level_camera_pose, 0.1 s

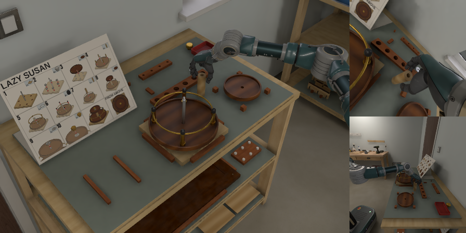R 102 961 1189, 0 100 1, -77 -1 64, 45, tips 15 17 125, 23 77 125, 7 77 125, -10 40 66, -22 38 59. Base. Camera 1066, 0 70 71, 100 0 0
R526740547500600501423499564045t500500500i500500500m500500500r500500500l500500500 B500500500

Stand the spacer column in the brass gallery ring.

R526740547500600501423499564039t500506500i500495500m500495500
